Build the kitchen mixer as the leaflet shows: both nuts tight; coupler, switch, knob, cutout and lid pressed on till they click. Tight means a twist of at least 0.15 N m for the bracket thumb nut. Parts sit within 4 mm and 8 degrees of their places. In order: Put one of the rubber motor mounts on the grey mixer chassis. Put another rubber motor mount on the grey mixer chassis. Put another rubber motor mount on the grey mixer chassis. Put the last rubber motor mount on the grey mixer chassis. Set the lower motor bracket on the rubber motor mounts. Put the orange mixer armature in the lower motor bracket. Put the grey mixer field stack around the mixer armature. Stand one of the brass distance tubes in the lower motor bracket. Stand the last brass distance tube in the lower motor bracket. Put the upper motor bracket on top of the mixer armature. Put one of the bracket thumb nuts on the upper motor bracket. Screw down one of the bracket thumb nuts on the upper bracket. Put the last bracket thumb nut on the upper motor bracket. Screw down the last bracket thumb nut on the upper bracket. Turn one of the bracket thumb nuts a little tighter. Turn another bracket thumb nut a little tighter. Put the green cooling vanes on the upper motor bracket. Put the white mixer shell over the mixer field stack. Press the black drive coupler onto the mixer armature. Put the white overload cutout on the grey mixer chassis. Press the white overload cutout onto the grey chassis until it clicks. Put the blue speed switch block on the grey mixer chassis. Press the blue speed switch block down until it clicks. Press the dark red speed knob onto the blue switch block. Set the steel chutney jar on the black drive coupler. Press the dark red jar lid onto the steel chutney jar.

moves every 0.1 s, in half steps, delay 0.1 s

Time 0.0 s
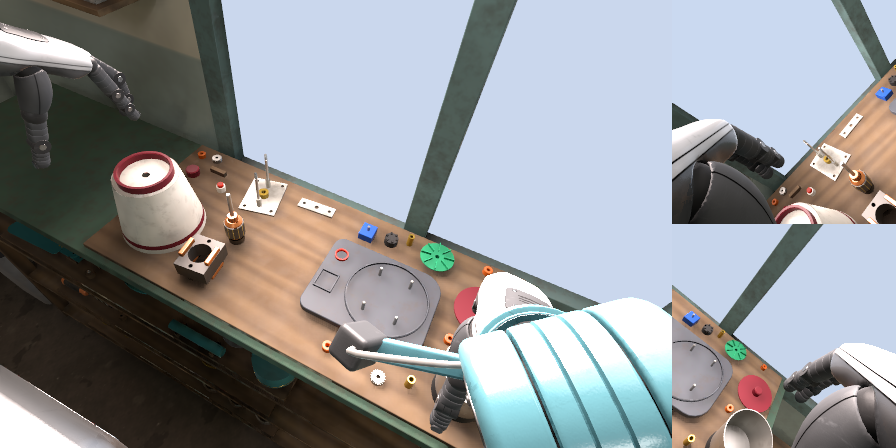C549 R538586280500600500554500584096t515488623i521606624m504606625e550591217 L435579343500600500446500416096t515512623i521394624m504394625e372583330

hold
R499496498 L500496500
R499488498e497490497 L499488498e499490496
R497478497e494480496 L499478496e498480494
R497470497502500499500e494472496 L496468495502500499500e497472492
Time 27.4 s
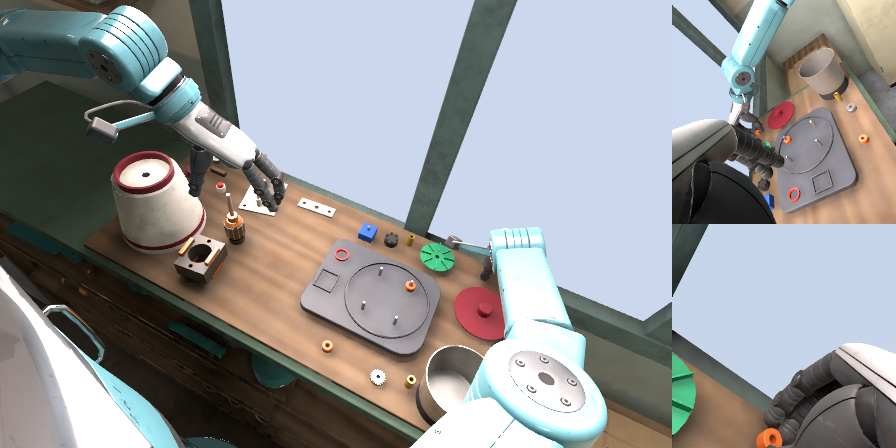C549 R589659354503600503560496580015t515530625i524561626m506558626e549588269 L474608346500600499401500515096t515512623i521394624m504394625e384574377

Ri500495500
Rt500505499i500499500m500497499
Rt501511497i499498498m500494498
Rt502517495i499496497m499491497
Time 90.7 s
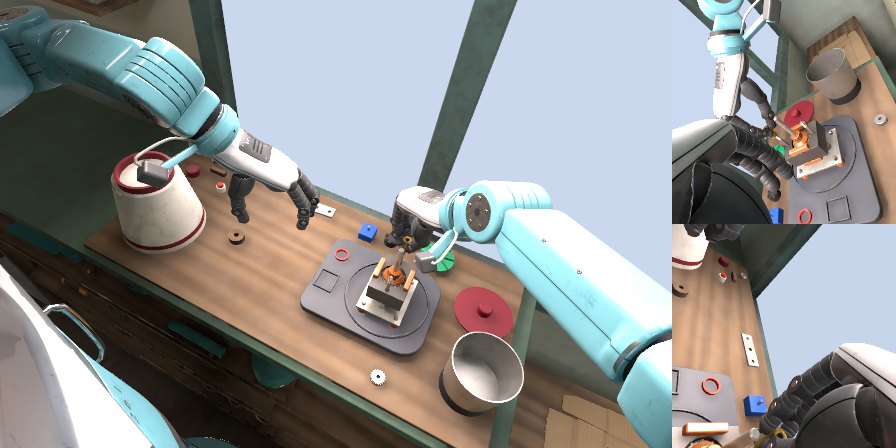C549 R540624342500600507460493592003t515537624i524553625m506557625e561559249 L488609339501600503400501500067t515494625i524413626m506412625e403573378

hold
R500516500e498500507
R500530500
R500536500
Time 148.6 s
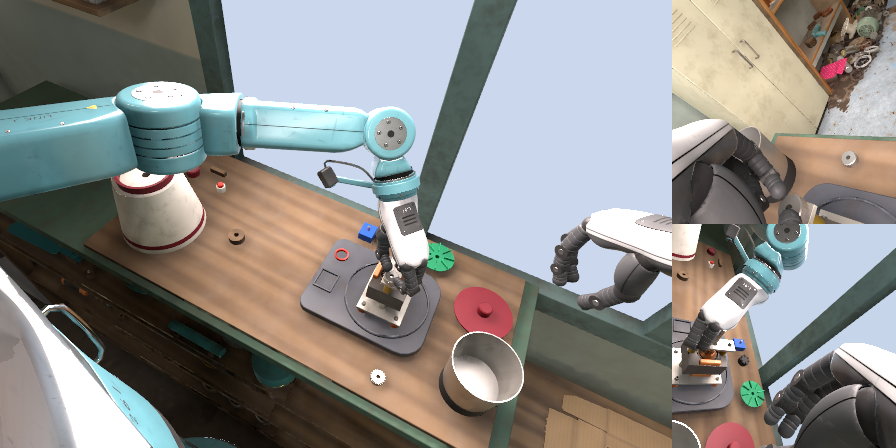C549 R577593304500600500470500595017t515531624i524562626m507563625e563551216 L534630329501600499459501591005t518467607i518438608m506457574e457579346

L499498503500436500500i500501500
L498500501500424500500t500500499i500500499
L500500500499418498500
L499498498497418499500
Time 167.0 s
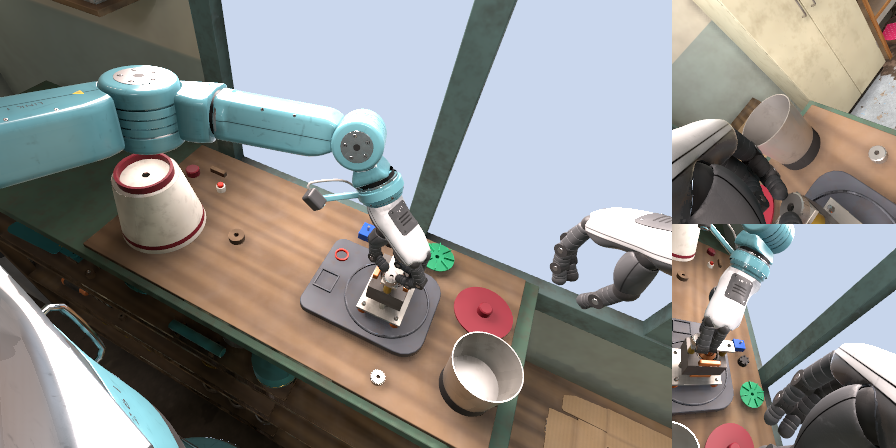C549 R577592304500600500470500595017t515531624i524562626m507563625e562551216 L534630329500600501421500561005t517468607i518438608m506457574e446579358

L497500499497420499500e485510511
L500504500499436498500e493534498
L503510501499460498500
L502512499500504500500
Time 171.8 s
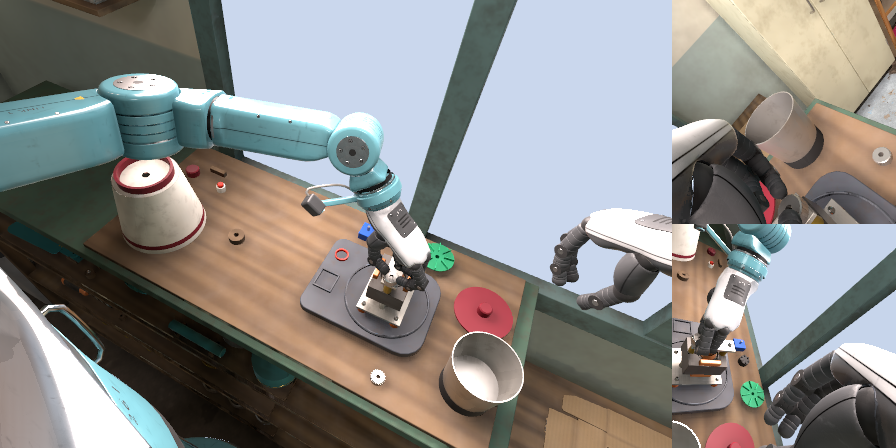C549 R577593304500600500470500595017t515531624i524562626m507563625e562551216 L534631329501600499433501575005t518467605i518438608m506457574e451582353

L500500500500554500500
L500494500498520501500t499501502i500502500
L501494502500476500500
L501498504500444500500
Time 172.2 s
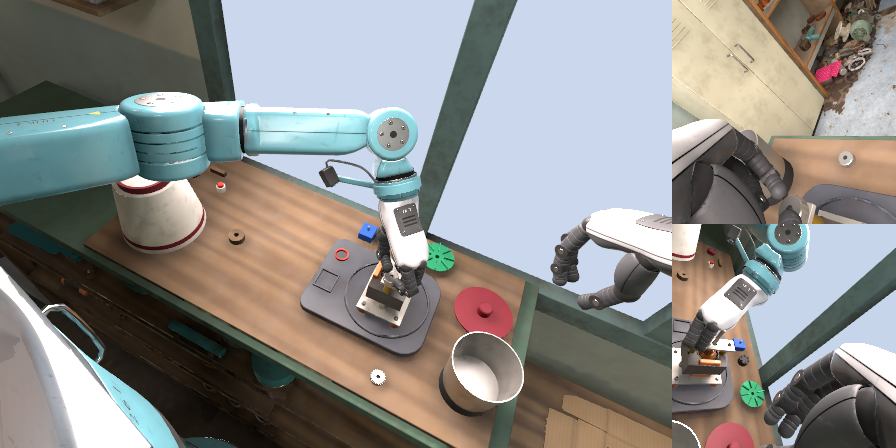C549 R577593304500600500470500595017t515531624i524562626m507563625e562551216 L534630329500600499456501590004t517467607i518439608m506457574e455581348

L499500503500428500500t500500499e440500566
L498498501499420498500i500499500
L497498499499416498500
L497500497497416499500e471492527
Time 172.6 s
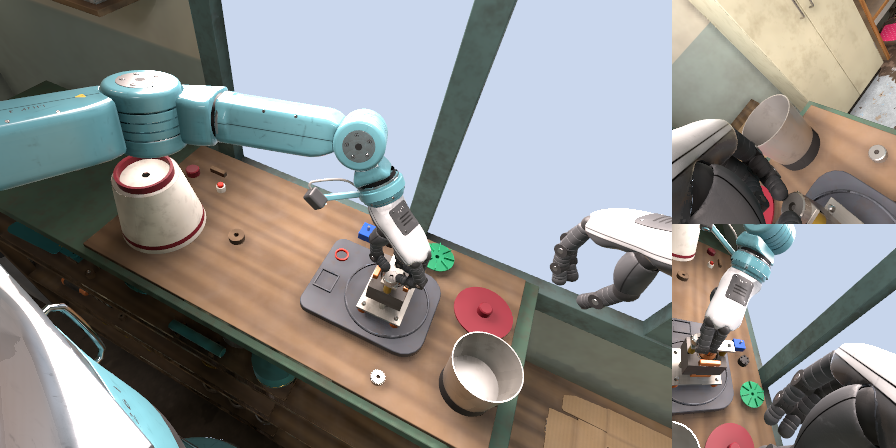C549 R577593304500600500470500595017t515531624i524562626m507563625e563551216 L534630330501600501421500562004t517467607i518439608m506457574e446581358

L499500496497418499500e484518508
L500498500497438499500
L503498501
L501500502500492500500
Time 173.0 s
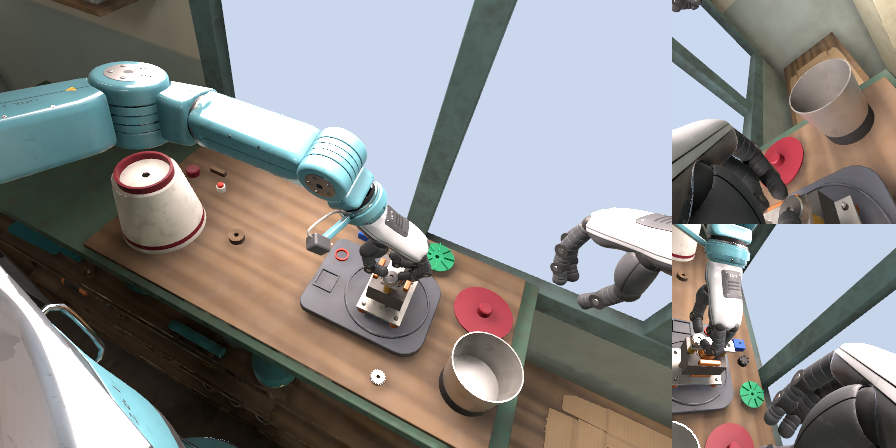C549 R577592304500600500470500595017t515531624i524562626m507563625e562551216 L534630329501600500401501512005t517467606i518438608m506457574e442581361

hold
hold
L500508500500492500500
L500516500
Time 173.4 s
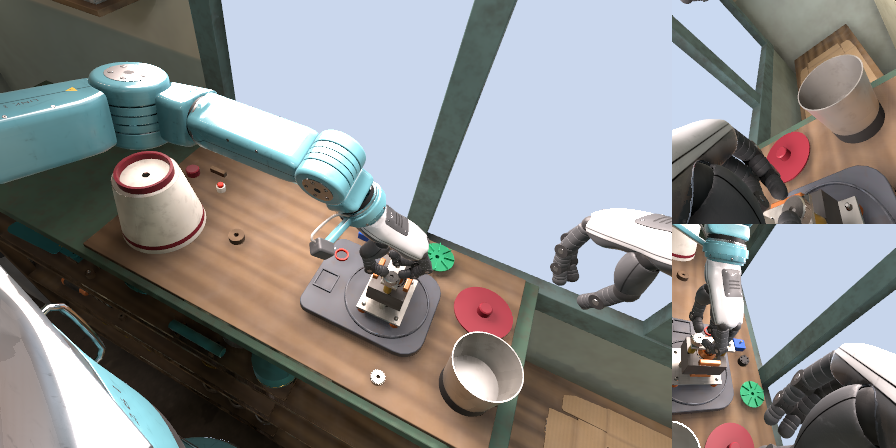C549 R577593304500600500470500595017t515531624i524562626m507563625e562551216 L534630329501600500400501509005t517467606i518438608m506457574e442581361

L499514498500522500500
L499510498501560502500t501500501
L500510500501580502500t501501501i500501500
L500510500501584502500
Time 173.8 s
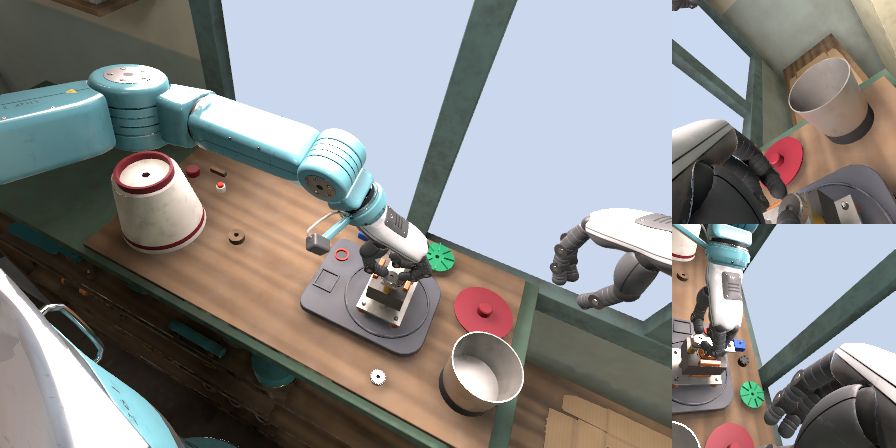C549 R577592304500600500470500595017t515531624i524562626m507563625e562551216 L534631329501600500403501524005t517467605i518437608m506457574e442582361

L500510500498586501500i500502500
L500510500498586501500t500501502e552492453
L502508499500584500500e565476436
L500502500500566500500t500501503i500503499e559476436
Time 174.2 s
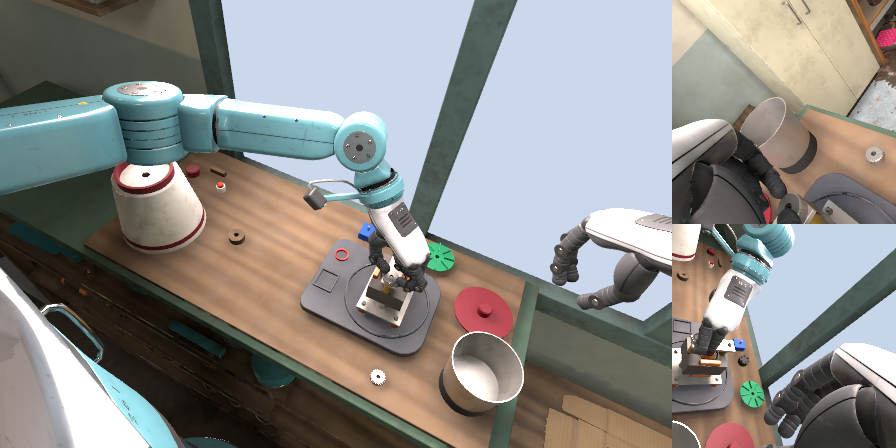C549 R577593304500600500470500595017t515531624i524562626m507563625e562551216 L534631329501600499433501575005t518467605i518437608m506457574e449583354

L499494498500540500500
L501494502500498500500t500502503i501504499
L501496504500456500500
L497500503500432500500t500500499i500500499
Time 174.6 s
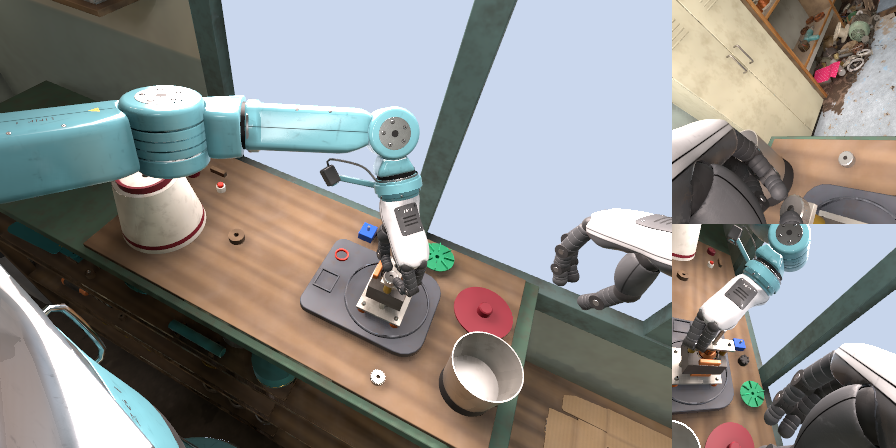C549 R577593304500600500470500595017t515531624i524562626m507563625e563551216 L534631329500600499456501590005t518468607i518439608m506457574e457579346

L497500499499424498500i500498500
L499498498499418498500
L500498500497416499500
L497500499498418501500e478492518
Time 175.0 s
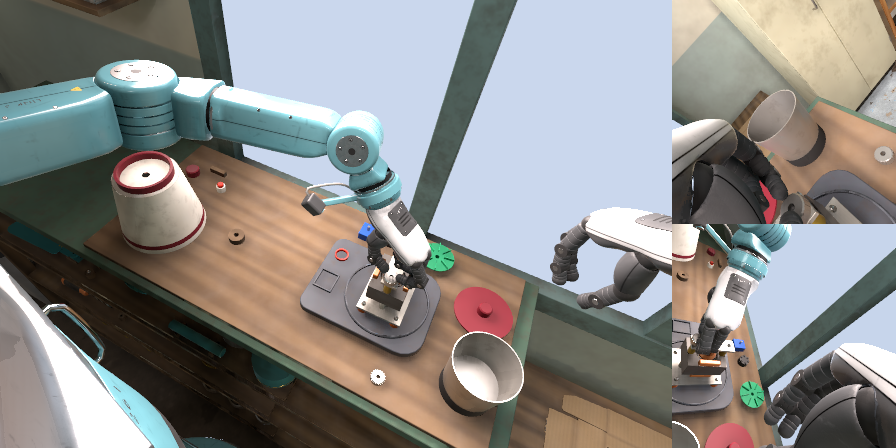C549 R577593304500600500470500595017t515531624i524562626m507563625e562551216 L534631329501600500417500556005t518468607i518439607m506457574e445578359

L497502499498424501500e489524504
L500508500499444498500e497538497
L501512502e499528496
L501512502500524500500
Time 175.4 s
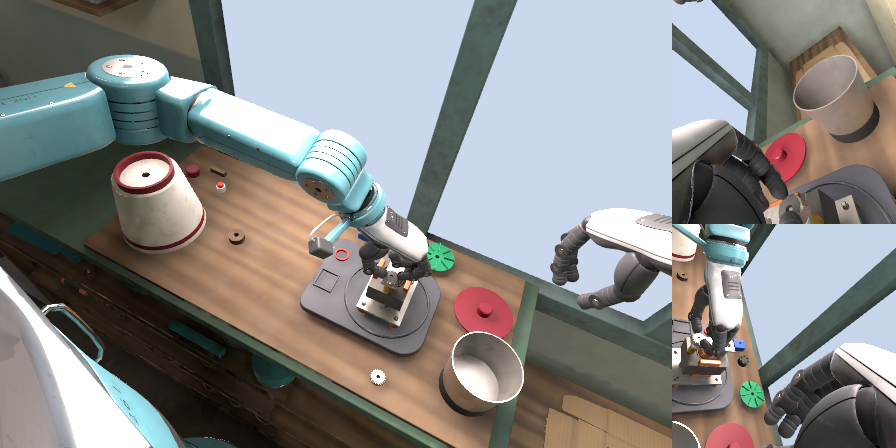C549 R577593304500600500470500595017t515531624i524562626m507563625e562551216 L534631329501600500400501508005t518468606i518439608m506457574e442580361

L501510502501566502500i499500501
L503510501501584502500t500500501
L503510501501588502500
L500510500498588501500
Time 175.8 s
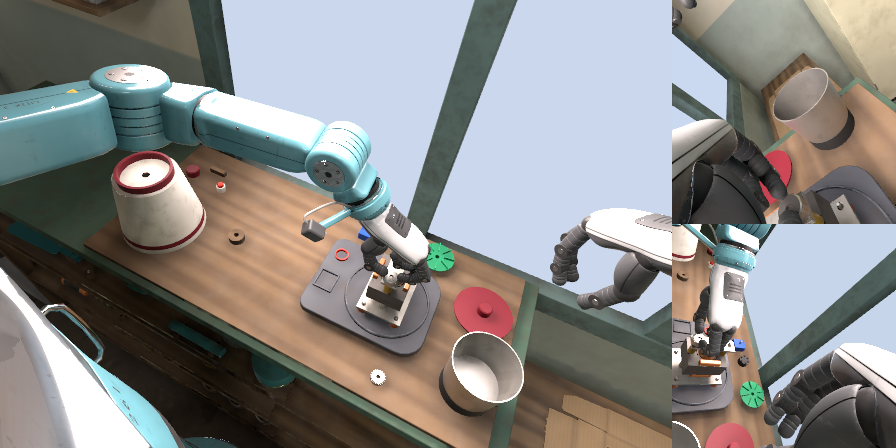C549 R577592304500600500470500595017t515531624i524562626m507563625e562551216 L534631329501600500409501541005t518468606i518439607m506457574e443582360

L500512500498588501500e558488447
L500510500500582500500t499500501e566472434
L500502500500560500500e555476437
L500496500t499500502i499500502
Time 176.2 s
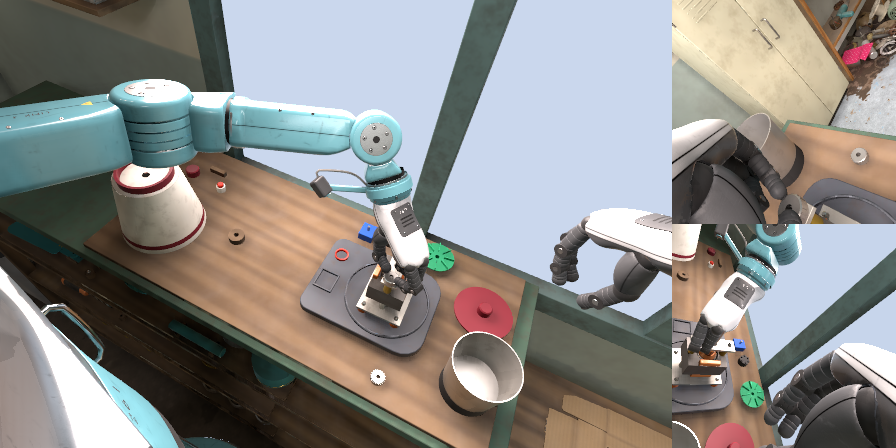C549 R577592304500600500470500595017t515531624i524562626m507563625e562551216 L534631329501600499448501586005t518467606i518439607m506457574e454580350

L501496504500484500500
L501496504502448499500
L499498503500430500500t500500499
L498500501499422498500i500501499
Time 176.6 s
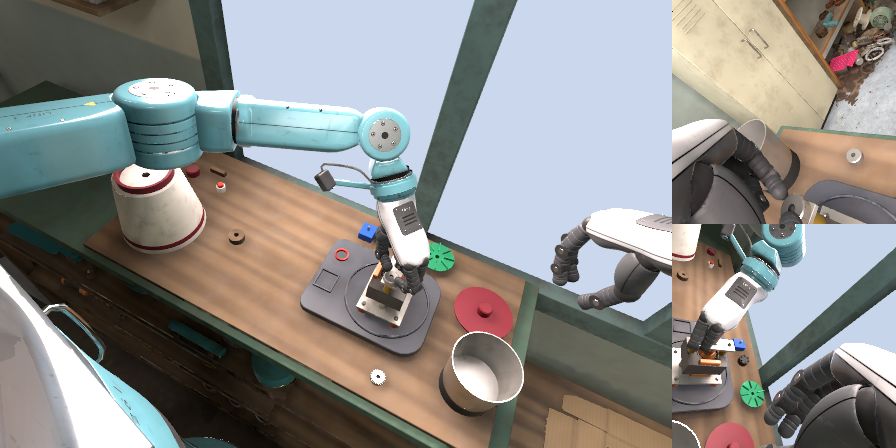C549 R577593304500600500470500595017t515531624i524562626m507563625e562551216 L534631329500600500444500583005t517467608i518438609m506457574e453580351

L498500501499416498500
L498500501497418499500i500501499
L497500499497420499500e484494514
L499500498497432499500e494522502
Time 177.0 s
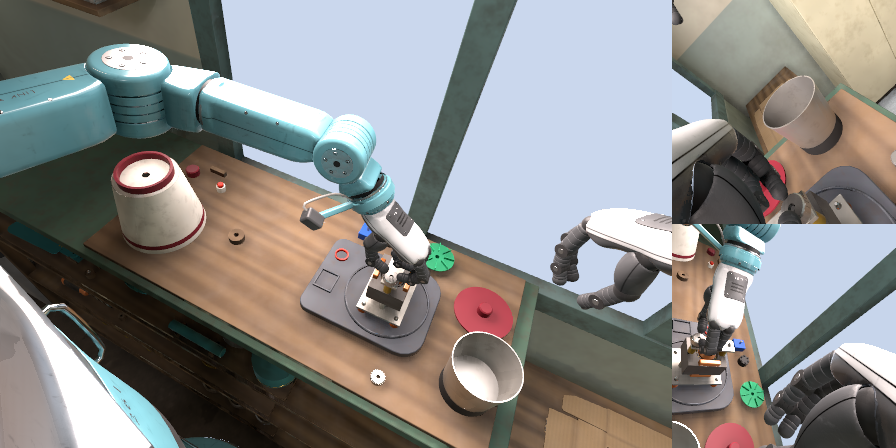C549 R577592304500600500470500595017t515531624i524562626m507563625e562551216 L534630330501600501408501539005t517467606i518439608m506457574e444575361

L502498499499460498500
hold
hold
hold
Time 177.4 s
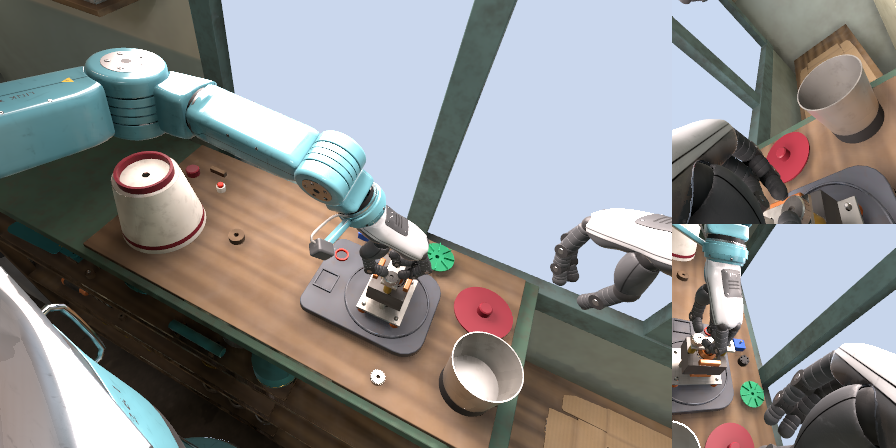C549 R577593304500600500470500595017t515531624i524562626m507563625e562551216 L534630329502600500400502509004t517467606i518439608m506457574e443578361

Rt500499500i500502500
Rt500492501i500510502m499494495
Rt499478502i498525502m498483480
Rt500465500i494535499m499481463
Rt501469499i494531497m499489461
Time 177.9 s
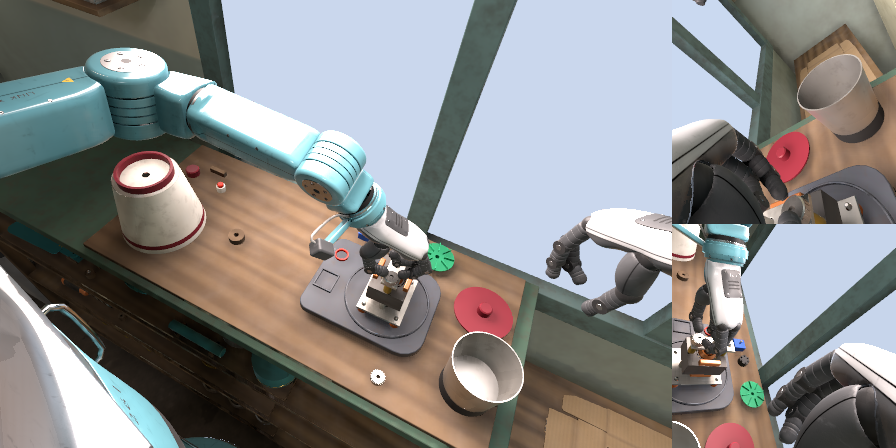C549 R577593304500600500470500595032t515518626i523579628m507550612e562551216 L534630329501600500400501509004t517467606i518439608m506457574e443578361

Rt501476496m500497472
Rt500488497i496509497m501499488
Ri497503499m501499494
Rm501500496
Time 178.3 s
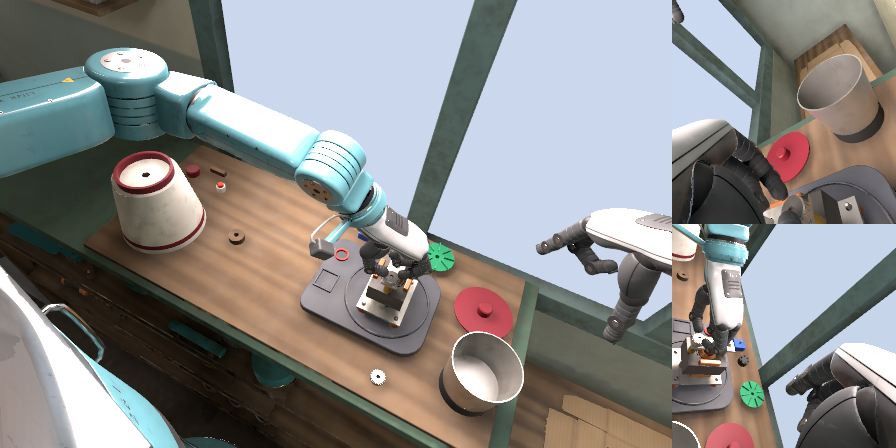C549 R577593304500600500470500595070t515489623i516604625m505542577e562551216 L534630329501600500400501509004t517467606i518439608m506457574e443578361

hold
Rm500501499
R494508500t500510501i500496501 L494492502
R478532499500498500500t500515502i500491502 L480474504498498501500
R463558497t500515499i500486502 L455456511498496501500
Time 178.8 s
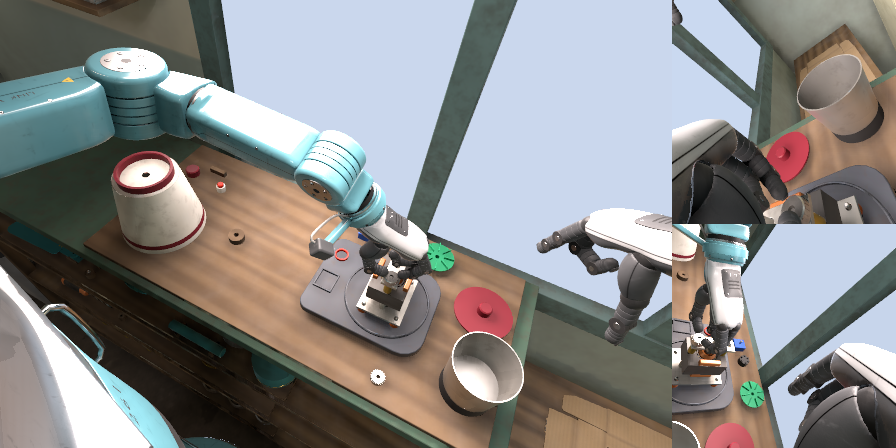C549 R576593304500600500470500595069t515490623i515605624m506543574e562551215 L533630329501600500400501509004t517467606i518439608m506457574e442577362

R448582496500498500500t500513493i500486496 L420448518500494500500
R437596496502496499500t500512485i500489493 L390448524501492502500
R431604496503494501500t501510485i500490486e502526487 L372450528501490502500e393466552
R431606496t501509489i501489486 L368454529499490503500e386466544
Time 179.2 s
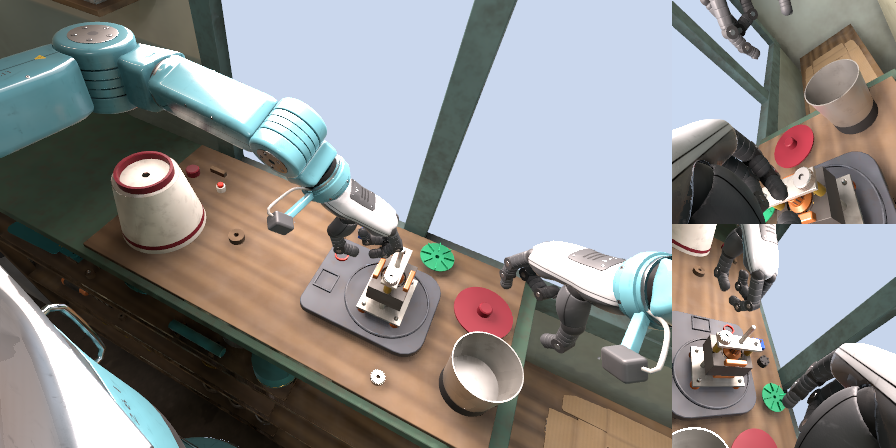C549 R565611303500600500467500595038t515512614i515585620m506544574e563558211 L515619333502600500400502504004t517467606i518439608m506457574e424571373

R431606496500496500500i501490490 L374458527499490504500
R431606496500496500500t500503498i501491495 L386462525499492504500
R434604497501496502500t500506499i500498499 L404466521499494503500
R435600496501496502500t500504499i500497499 L429476515499494503500
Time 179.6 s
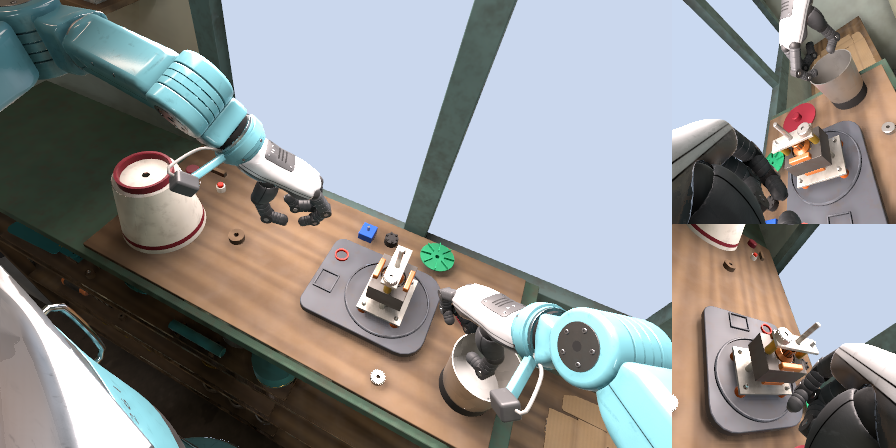C549 R552631302500600500465500594026t516518607i516574608m506544575e564562212 L493611338501600500400501498004t517467606i518439608m506457574e406567378

R442588496502496499500i500498500 L462488506
R451576497502496499500t500502500
R461562496t500499500i500498499m500500499 L500500500
R472544499500498500500t500499500i500499500m500500499
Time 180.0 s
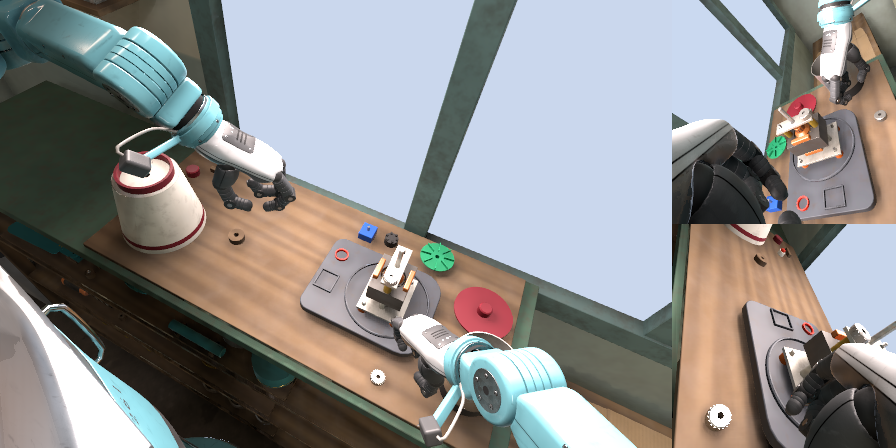C549 R540650302500600501462499593020t516523606i517571608m506544575e565568218 L483608340500600500400500495004t517467606i518439608m506457574e397565378

R487522500t501500500i500499500
Rt500503499i500497499m500500499
Rt500501500i500501500m500500501
Rm500500501
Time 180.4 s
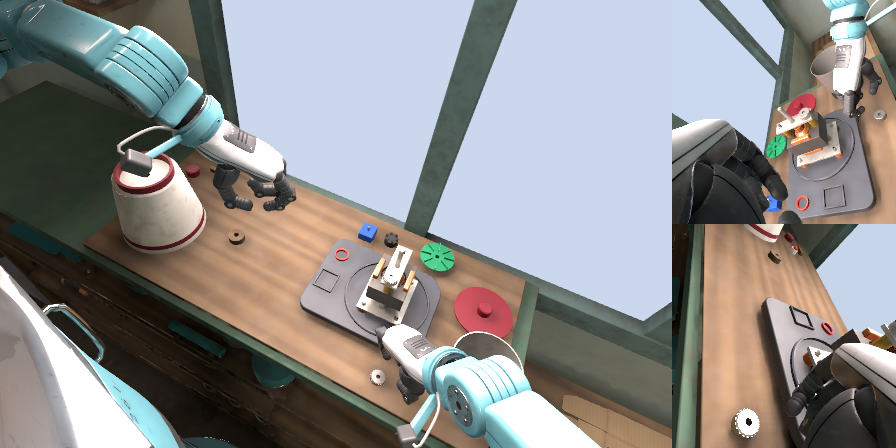C549 R536656302500600501461499592018t517524606i517569607m506544573e565571221 L483608340500600500400500495004t517467606i518439608m506457574e397565378

R500498500
hold
R493506498
R476526497
R467540496
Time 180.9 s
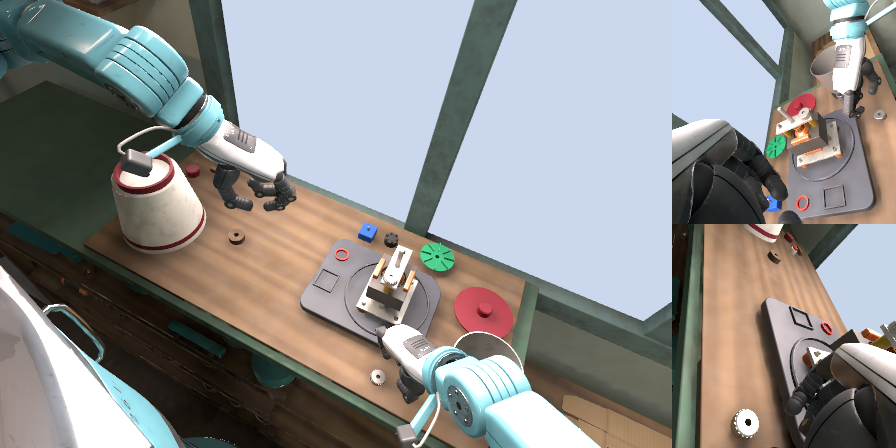C549 R536656302500600501462499592019t516523606i517571607m506544574e565571221 L483608340500600500400500495004t517467606i518439608m506457574e397565378

R476542497
R489534499503498501500
hold
R500506500500500500500
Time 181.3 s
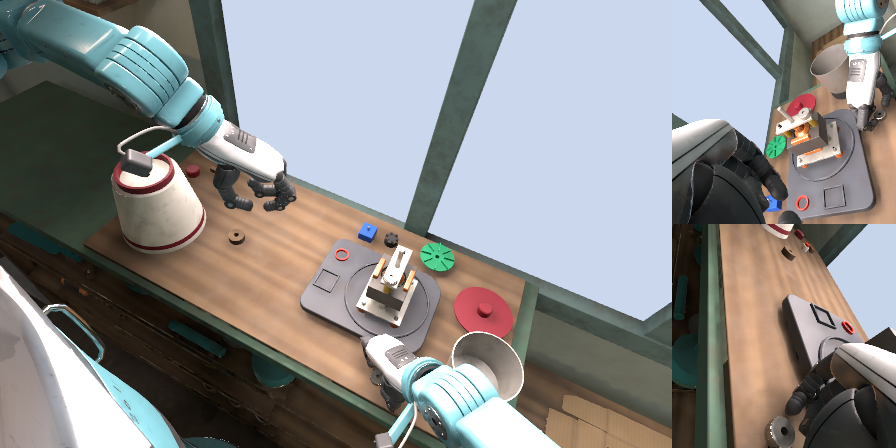C549 R531664301499600501461499592019t516523606i517571607m506544574e565577223 L483608340500600500400500495004t517467606i518439608m506457574e397565378

R500500500
hold
Rt500501500i500499500
Rt501505500i501495500
hold
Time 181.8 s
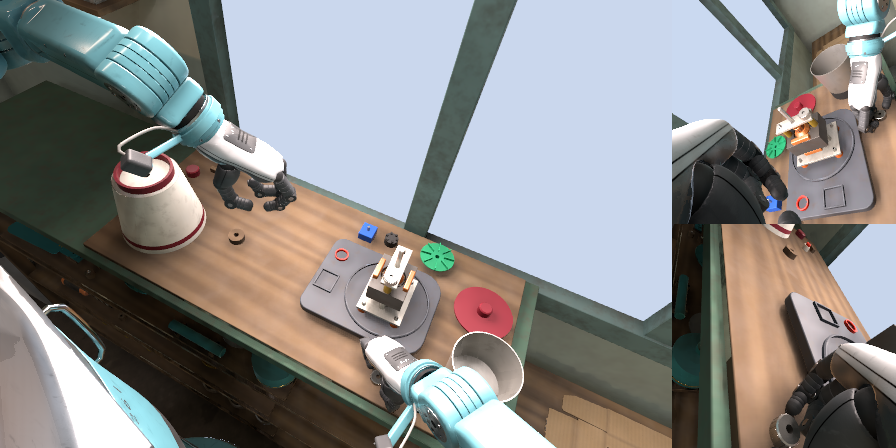C549 R531665301499600501461499592019t517524606i517570607m506544574e565577223 L483608340500600500400500495004t517467606i518439608m506457574e397565378

Ri501495500
Ri500495500
Rt500501500i500495500
Rt500502500i500495500
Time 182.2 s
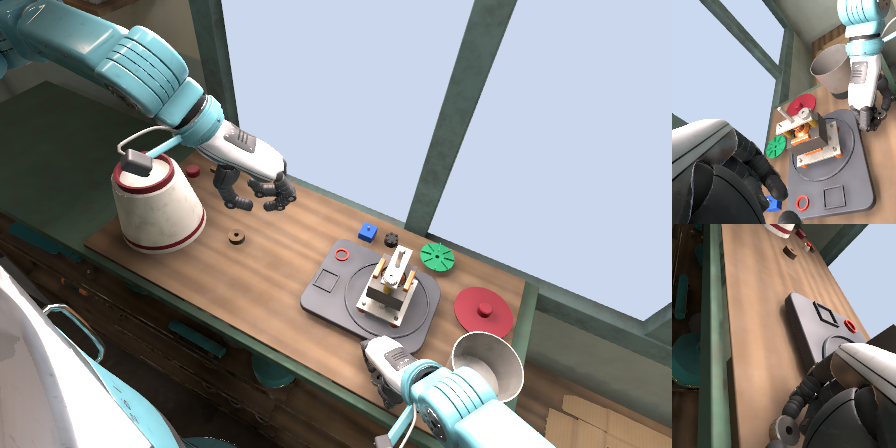C549 R531665301499600501461499592011t517528606i518564608m506544574e565577223 L483608340500600500400500495004t517467606i518439608m506457574e397565378

Rt500499500i500499500
Rt500502499i500498499m500500499
Rt500505498i501495497m500500497
R500500500t500506498i501494497
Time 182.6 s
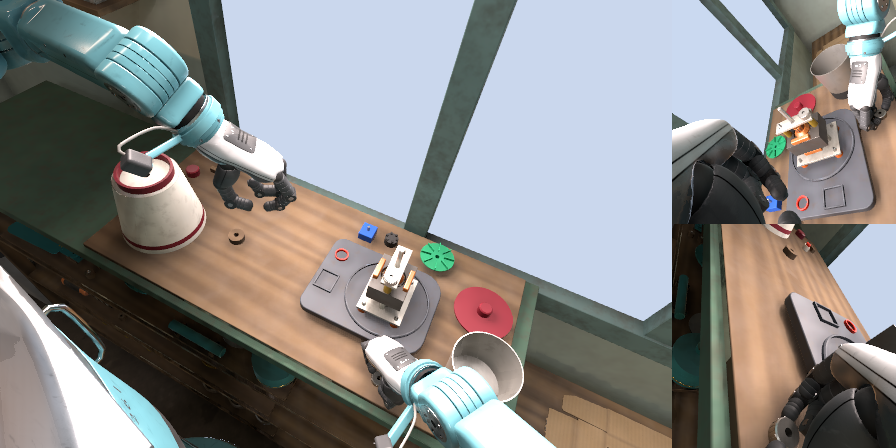C549 R531664301499600501461499592010t517528606i518563608m506543574e565577223 L483608340500600500400500495004t517467606i518439608m506457574e397565378

R500488500t501506498i502492497m500500497
R500472500i501493497m500500497
R500444500t501504498i501495498m500500497
R500416500t500502498i500496498m500500497
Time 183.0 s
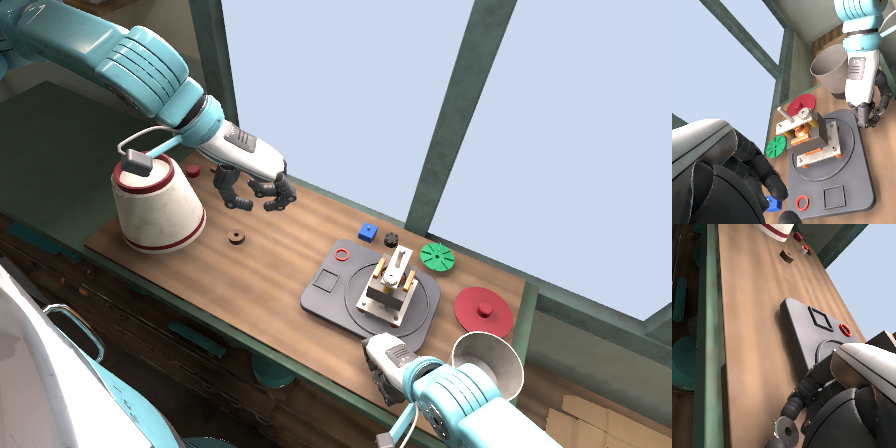C549 R531661301499600501461499592009t518529607i518563608m506544570e565576222 L483608340500600500400500495004t517467606i518439608m506457574e397565378

R500396500t499502499m500500497
R501388502t499503499i501495498m500500497
R501386508500498500500t499504498i501494497m500500497
R504390518500494500500i501493497e497454492
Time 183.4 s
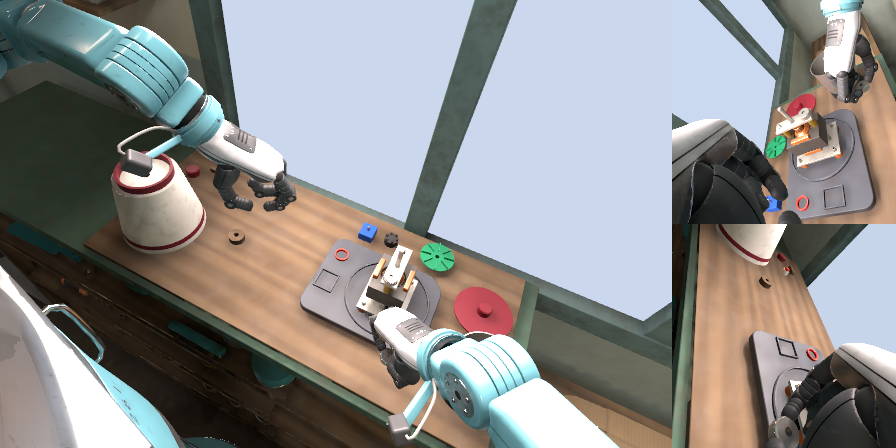C549 R531639301499600502461498592009t518530607i518563608m506544566e564567216 L483608340500600500400500495004t517467606i518439608m506457574e397565378

R511414547498482501500t500505498m500501498
R520444584498470501500t500506497i501492496m500501498
R523464606498462501500
R523472613500460500500
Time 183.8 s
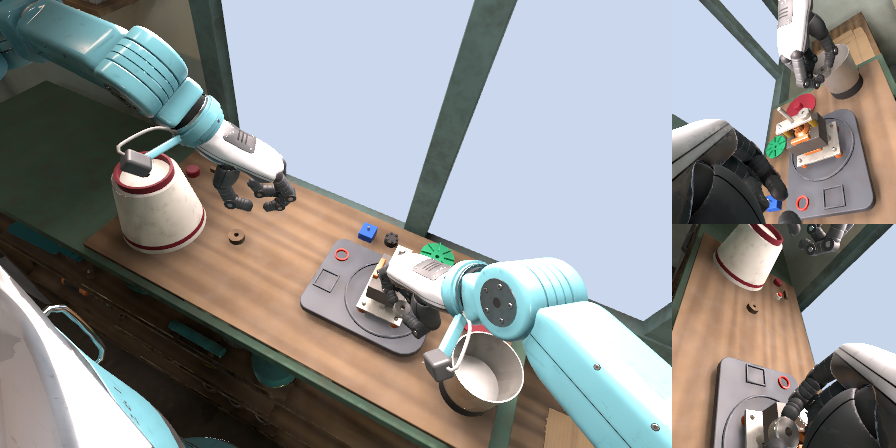C549 R534623314499600501447499585009t518530607i518563608m506545563e565559223 L483608340500600500400500495004t517467606i518439608m506457574e397565378

R525472612500458500500
R524476610500460500500e471512628
R518504591502468499500
R513540565502478499500
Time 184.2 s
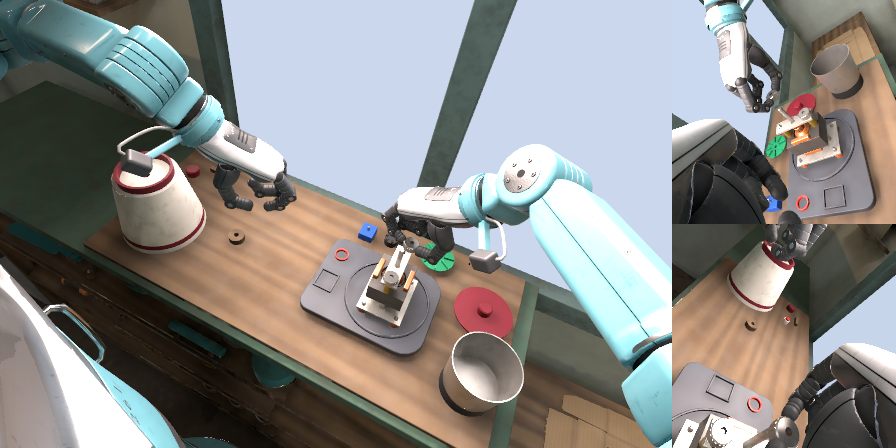C549 R539618336499600500425499566009t518530607i518563608m506545563e562562249 L483608340500600500400500495004t517467606i518439608m506457574e397565378

R511562532502488499500
R506558513
R503538501
Rt500504498i501493497
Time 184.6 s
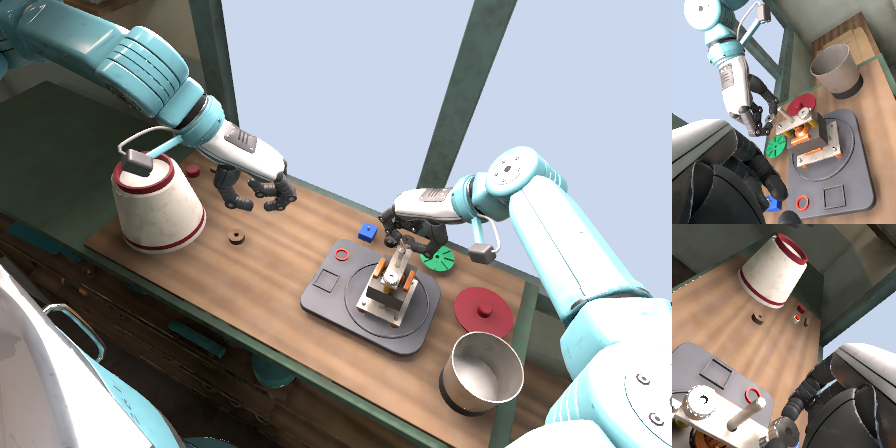C549 R540629343498600500420498560009t518530607i518563608m506545563e557569261 L483608340500600500400500495004t517467606i518439608m506457574e397565378

R502502499t500502499i501495498
Rm500500501
hold
R499500498m500500502
R497504497501500497500
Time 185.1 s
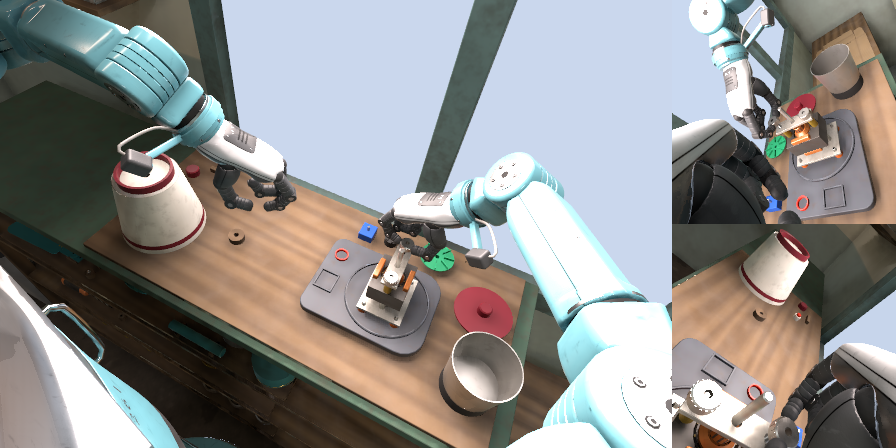C549 R540630343499600501420498560009t518530607i518563608m506545564e557570261 L483608340500600500400500495004t517467606i518439608m506457574e397565378

R497506497503500497500
R497506499
R500506500
R500508500
